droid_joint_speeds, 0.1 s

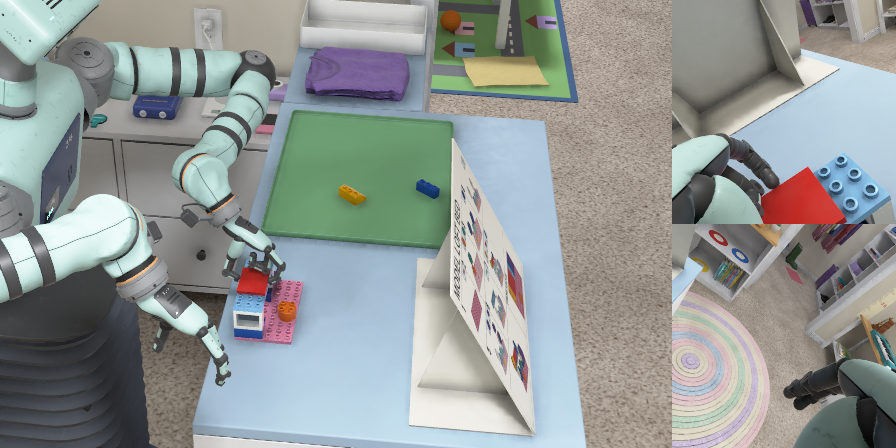R joints 112 117 -84 132 -126 91 -143, 413 -391 271, 0 0 -100, 93 -38 0, 81, tips 13 -10 103, 18 89 104, 3 90 105. L joints 82 46 -81 131 61 -93 144, 420 6 75, 0 -33 -94, -100 0 0, 29, tips 12 -12 91, 13 -70 92, 5 -38 52. Torso joints 200. Base. Camera 680 -1354 1204, -7 81 -59, 99 11 3

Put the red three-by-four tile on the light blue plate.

[0.00, 0.00, 0.00, 0.00, 0.00, 0.00, 0.00, 0.00, 0.000, 0.000, 0.000, 0.000, 0.000, 0.000, 0.000, 0.000, 0.000, 0.01, 0.04, 0.02, 0.03, 0.02, 0.01, -0.02, 0.56, 0.000, 0.000, 0.000, 0.000, 0.000, 0.000, 0.000, 0.000, 0.000, 0.000, 0.000, 0.000, 0.00]
